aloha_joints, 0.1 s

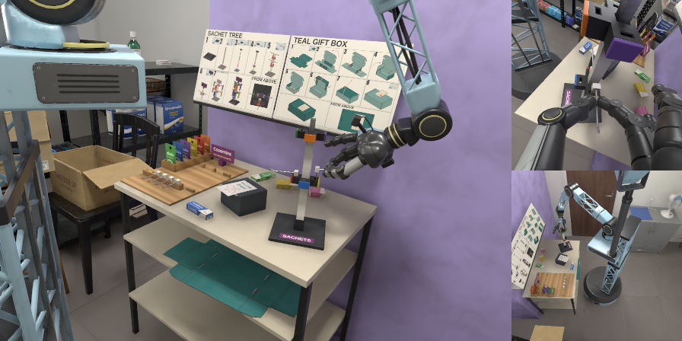R joints 7 67 -5 81 -144 -78 90, 673 22 217, -47 60 -65, 63 74 24, 0, tips 0 -13 176, 30 101 174, 0 10 178, -30 100 174. Torso joints 731. Base. Camera 111 -694 552, 39 84 -37, 92 -39 7
[0.130, 1.174, -0.095, 1.415, -2.520, -1.355, 1.567, 0.00, 0.000, -0.013, 0.176, 0.030, 0.101, 0.174, 0.000, 0.010, 0.178, -0.030, 0.100, 0.174, 0.731, 0.000, 0.000, 0.000]

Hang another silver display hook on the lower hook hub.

[0.130, 1.182, -0.096, 1.414, -2.518, -1.351, 1.562, 0.00, 0.000, -0.009, 0.174, 0.030, 0.102, 0.173, 0.000, 0.003, 0.175, -0.030, 0.100, 0.174, 0.731, 0.000, 0.000, 0.000]
